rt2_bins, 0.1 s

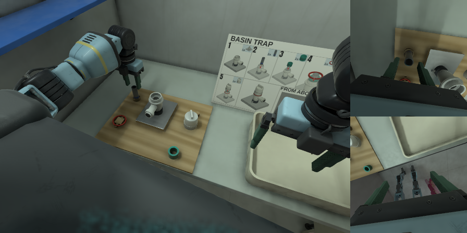R 352 -97 1105, 0 0 -100, 0 -100 0, 110. L 556 459 939, 0 0 -100, 0 -100 0, 48. Base. Head 26 50. Camera 99 33 1426, 58 28 -76, 43 -90 0

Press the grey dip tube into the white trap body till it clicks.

0 128 128 128 128 128 128 0 128 128 122 128 128 128 143 128 128 128 128 128
